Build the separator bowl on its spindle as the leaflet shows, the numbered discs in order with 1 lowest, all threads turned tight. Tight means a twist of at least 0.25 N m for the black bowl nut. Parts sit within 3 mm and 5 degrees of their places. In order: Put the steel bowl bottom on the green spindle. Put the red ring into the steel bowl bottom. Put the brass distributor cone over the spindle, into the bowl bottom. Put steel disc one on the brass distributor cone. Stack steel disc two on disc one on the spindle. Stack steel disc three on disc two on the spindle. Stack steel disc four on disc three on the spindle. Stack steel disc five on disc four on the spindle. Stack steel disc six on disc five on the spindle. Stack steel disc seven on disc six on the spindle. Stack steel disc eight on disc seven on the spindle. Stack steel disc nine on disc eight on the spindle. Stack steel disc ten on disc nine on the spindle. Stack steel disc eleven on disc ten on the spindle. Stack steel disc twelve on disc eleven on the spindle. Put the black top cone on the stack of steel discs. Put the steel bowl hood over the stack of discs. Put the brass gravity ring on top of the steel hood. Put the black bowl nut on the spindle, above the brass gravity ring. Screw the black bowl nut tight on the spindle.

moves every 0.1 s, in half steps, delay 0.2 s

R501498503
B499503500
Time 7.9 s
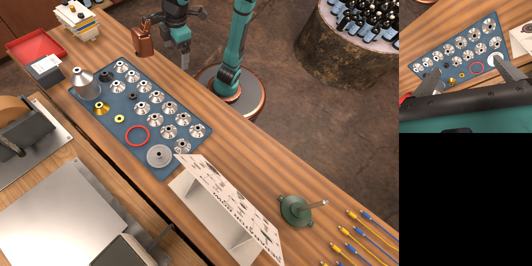C562 R486634388500600500554500416110

B497510500
B494520500
B491531500
B489540500
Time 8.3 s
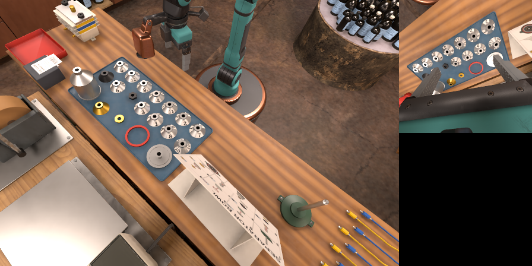C562 R488634387500600500554500416110

B486548500
B484555501
B483560501
B482563501
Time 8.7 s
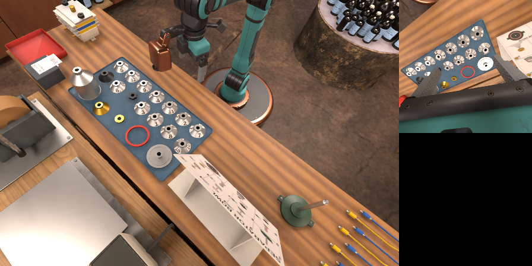C562 R502634375500600500554500416110

B481565500
B481566500
B482565500
B483562501
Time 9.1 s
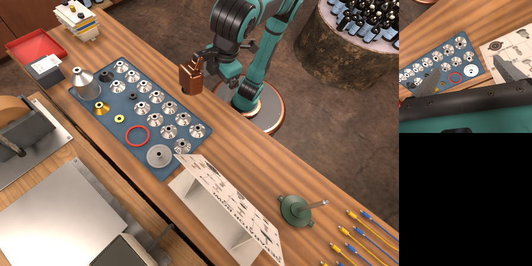C562 R524634356500600500554500416110

B484557501
B485551500
B487543500
B490535500
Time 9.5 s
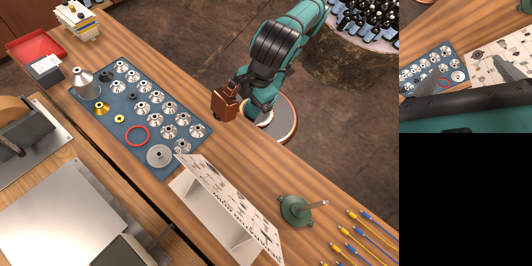C562 R544634338500600500555500416110

B493525501
B496515500
hold
hold
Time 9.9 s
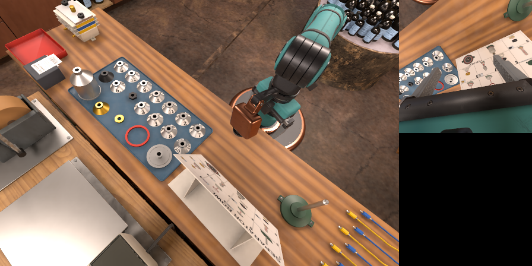C562 R555634328500600500555500416110

hold
hold
hold
E491504
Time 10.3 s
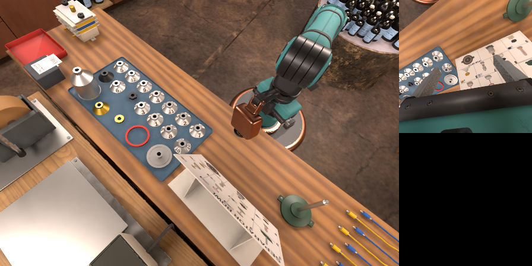C562 R555634328500600500554500416110

E472514
E443528
E412544
E383558
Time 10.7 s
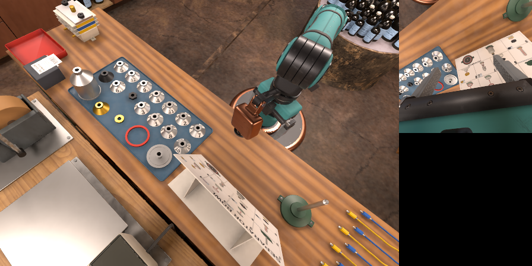C562 R555634328500600500554500416110

E360570
E344577
E336581
E336581
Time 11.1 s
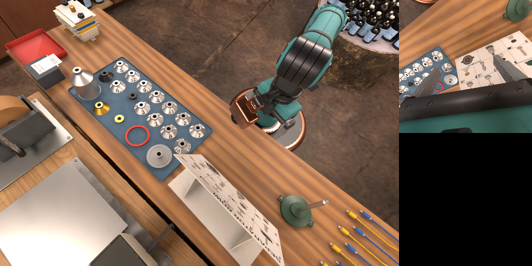C562 R555634328500600500554500416110

E345577
E362569
E386557
E416542
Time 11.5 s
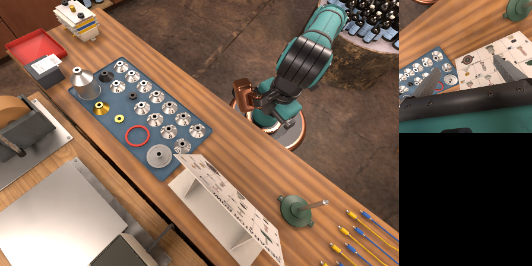C562 R555634328500600500554500416110

E449525
hold
hold
hold
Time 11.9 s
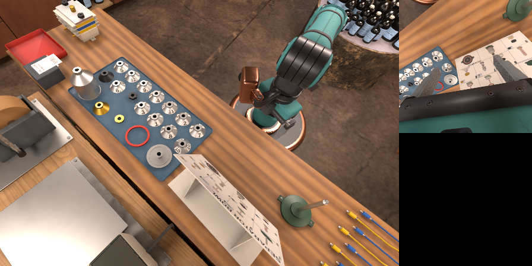C562 R555634328500600500554500416110

hold
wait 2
R486510510502508497460
R472522517504518493460
R450540527505530489460
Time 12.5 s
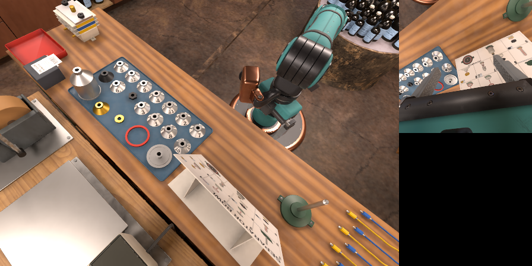C562 R555634328500600500554500416110

R439550531505538486466
R430558535506544484500
R429560535506544481500
R427562534506544483500
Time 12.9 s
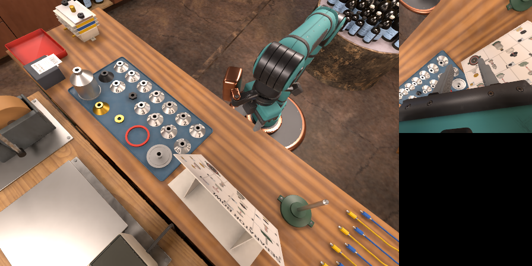C562 R547641332507600502539499408050

R429560535504544483500
R428560534503546482500
R427560534502546483500
R426560529501544482500
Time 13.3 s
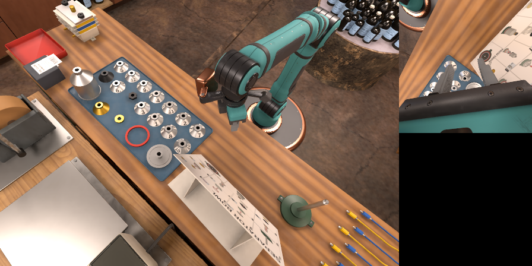C562 R534652338518598502513499401050

R430560527499544483500
R428558519498544481500
R426560511498546481500
R425560502496544483500
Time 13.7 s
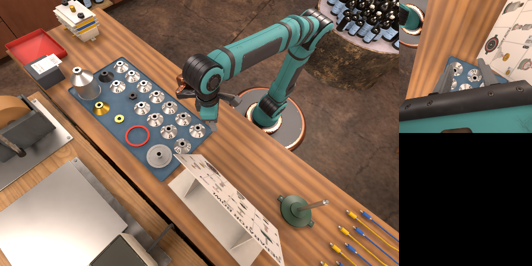C562 R522662342529596496486500401050

R425560492495544483500
R424560482493544484500
R423560476491546483500
R423560472489546485500
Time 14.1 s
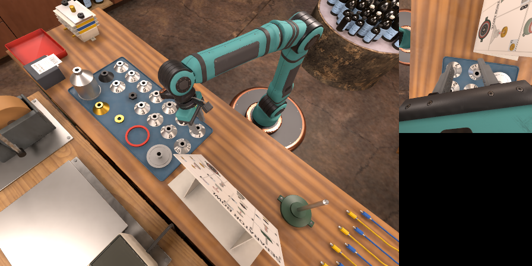C562 R509673342537592484461500408050

R420558472488546486500
R421558470488544486500
R420558470487544487500
R420558470486546488500
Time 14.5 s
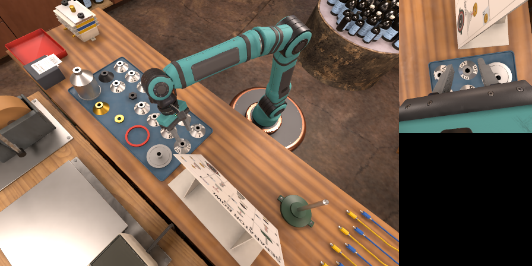C562 R495684337539587469437500422050

R421558471486546488500
R423562472487544490500
R431566474488538493500
R449562482491528495500
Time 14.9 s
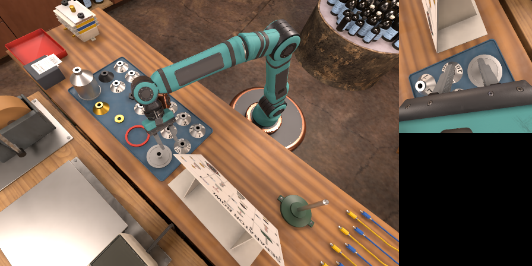C562 R481694332535581452419500441050

R470552490492518498500
R489532495496508499500
hold
hold
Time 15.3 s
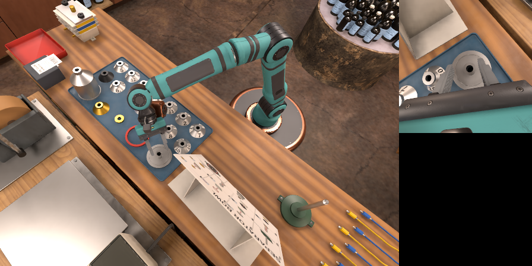C562 R472705329529577443411500455050

hold
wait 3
R504494501
hold
hold
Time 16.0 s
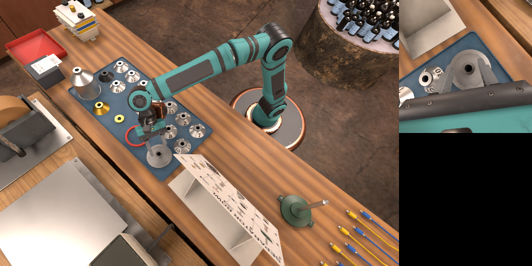C562 R472706329529576442411500455050

hold
hold
R500512498
R499526496
R497536495
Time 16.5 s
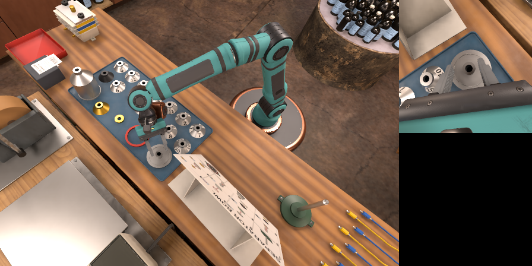C562 R472706329529576442411500455050

R499534496
R500522498
hold
hold
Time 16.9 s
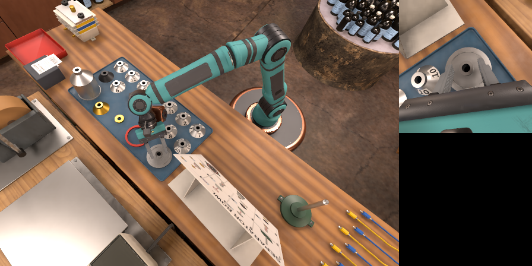C562 R472711328529576443411500455050

R502498500500500500460
R502498500500500500460
R502498500500500500460
R502498500500500502473
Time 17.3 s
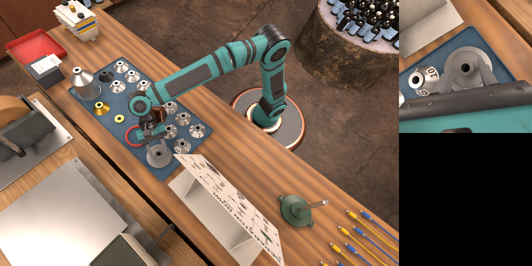C562 R472712328529576443411500455038

R502492500
R502472500
R507444505
R523408519
R542388538
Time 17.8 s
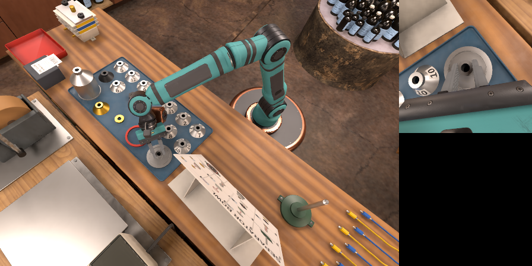C562 R472712328529577443411500455028

R562392558
R580404574
R591420578
R600428575
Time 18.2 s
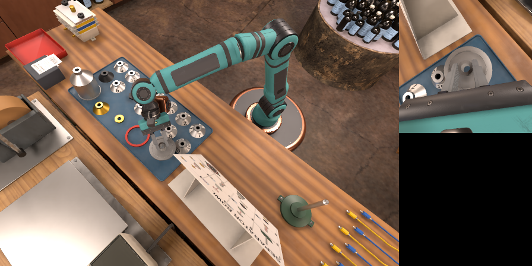C562 R477696333528577443411500455028

R610434557
R620438534
R628444503
R631452475
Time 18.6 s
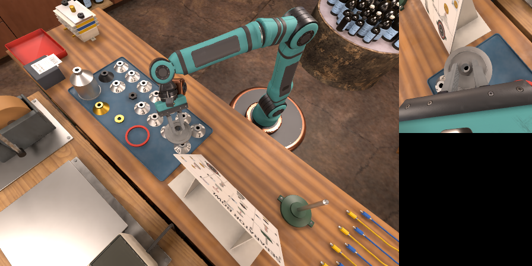C562 R493684345528577442410500456028

R629460452
R626466441
R626468435
R626466435
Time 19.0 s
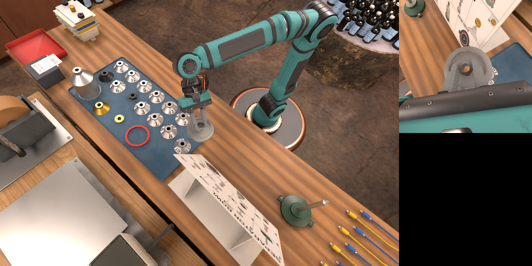C562 R515676343528577443410500455028

R626466433
R624466433
R624468433
R624468435
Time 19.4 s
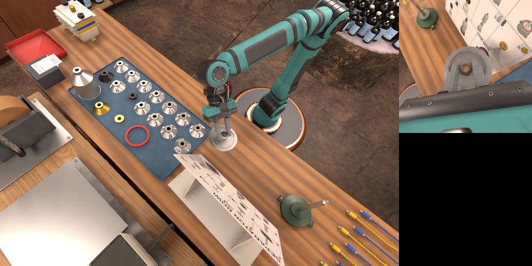C562 R536672332528577443410500455028

R623468435
R624466435
R626466433
R626466433
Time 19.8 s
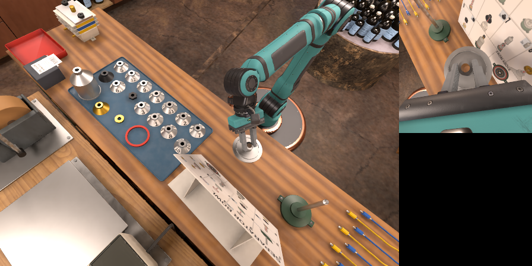C562 R557667320528577443410500456028

R626466433
R623466435
R621466434
R617468438
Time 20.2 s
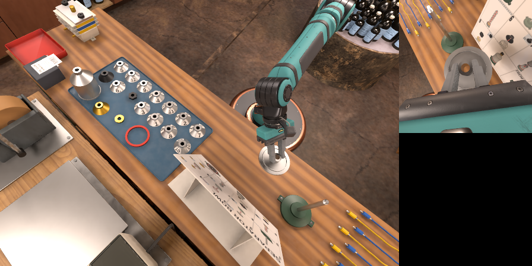C562 R578663309528577443410500455028

R596474450
R569478464
R538484480
hold
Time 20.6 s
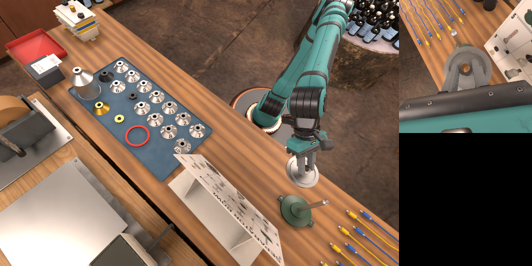C562 R598658298528577443410500456028

hold
hold
hold
hold
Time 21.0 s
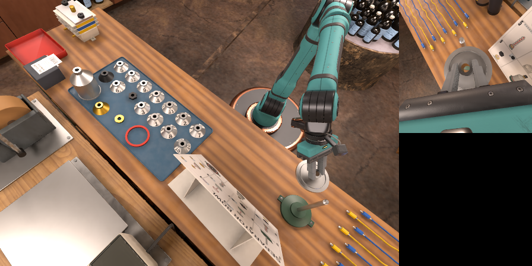C562 R603657295529577443411500455028

hold
R499494506
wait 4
R508494491498500498500
R517494475496500497500
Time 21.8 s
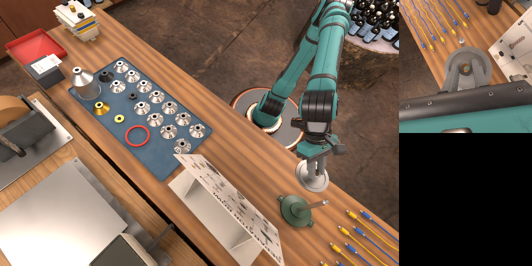C562 R602657296529577443411500455028

R530496447494500497500
R542496429494500497500
R546496421493500497500
R543496427
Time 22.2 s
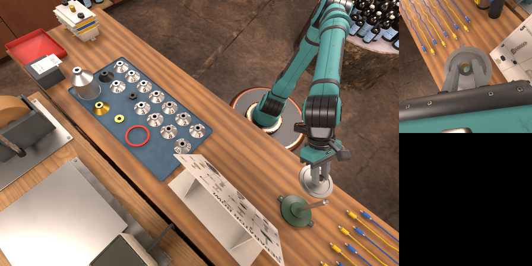C562 R606657290529575441411500455028

R531500449495500497500
R518504471
R508506489
R504508501
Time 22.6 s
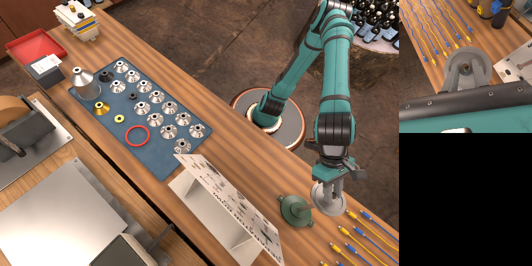C562 R612658277531574440411500455028

R501512506
R498516508
R498516508
R499516506
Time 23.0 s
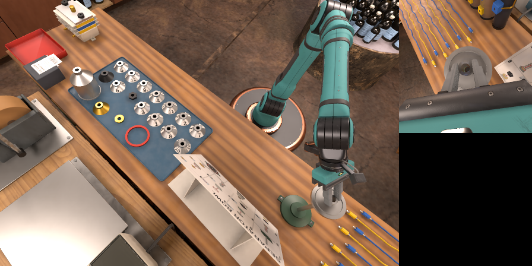C562 R613661277531573439411501455028

R499510506
hold
hold
hold
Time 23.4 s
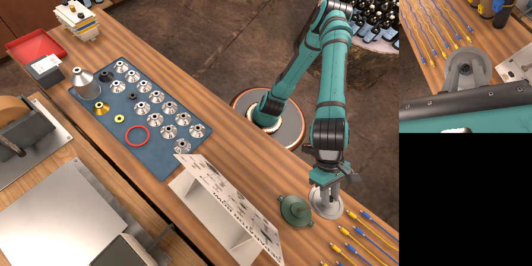C562 R613664277531572438411500455028

hold
R501508504504500503500
R502526502507500506500
R502550500509500506500
R502566500
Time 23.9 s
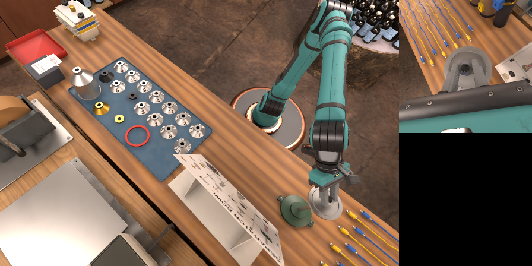C562 R613665277530573439411500455028

R504584503
R504596503
R501604504
R501608504
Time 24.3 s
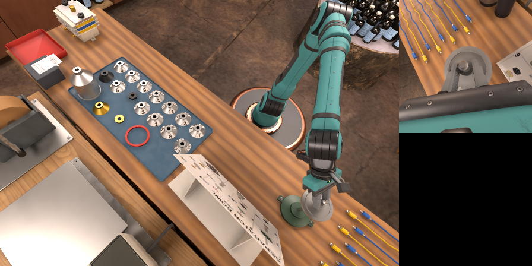C562 R613678276529576442411500455028

R501608504
R501602504
R501576504
R501546504
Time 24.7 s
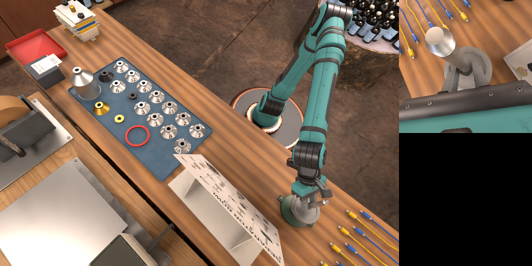C562 R613697276529576442411500455028

R501518504
hold
hold
R499494504
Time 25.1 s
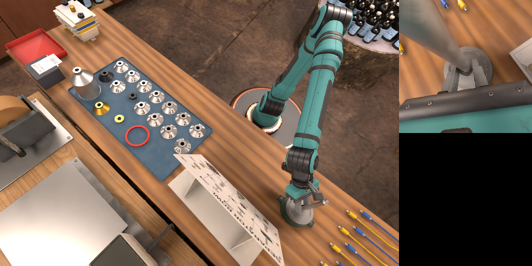C562 R613706276529576442410500455028

hold
hold
hold
R502496502500500500522
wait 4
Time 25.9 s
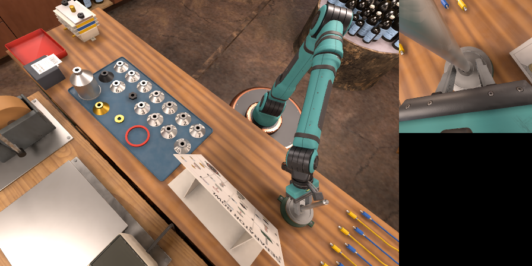C562 R613706276529576442411500455050

R492490519
R482478539
R462466570
R443460593502502500500
R423466603
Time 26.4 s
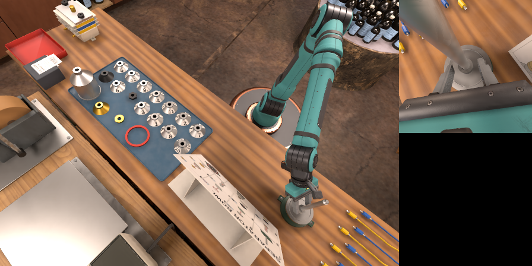C562 R612705278529576442411500455050

R409476603500504500540
R398490597500506500540
R393496596500506500540
R390500594502506500539
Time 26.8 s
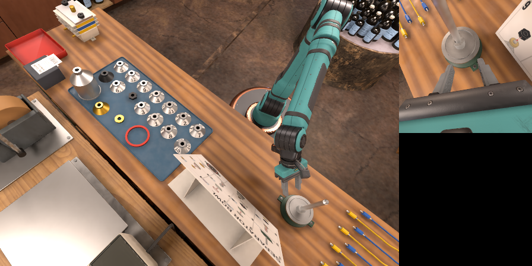C562 R600699294529576442410500456050

R389500595502506502500
R390502594502506502500
R391502593500508500500
R390502594500508500500
